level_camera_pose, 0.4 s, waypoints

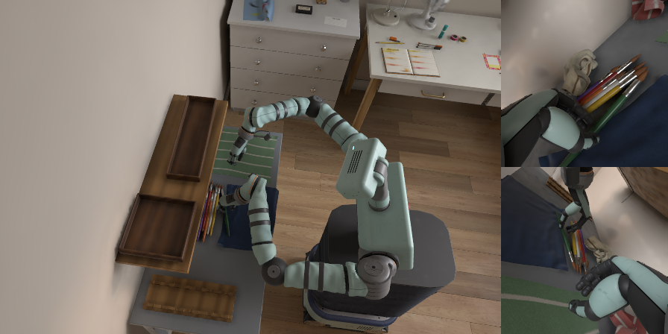R -9 1244 856, -5 100 -5, -68 -7 -73, 16, tips 13 25 104, 18 53 105, 4 54 106. L -41 1279 657, -1 100 1, 100 1 9, 15, tips 13 -25 105, 18 -53 106, 3 -53 106. Base. Camera 2111, 3 83 55, 100 -4 0
R498811464495600495432493427016t500500500i500500500m500500500 L490820414499600501600501509015t500500500i500500500m500500500 B500500500

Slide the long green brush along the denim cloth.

L487823418502600500599498516016
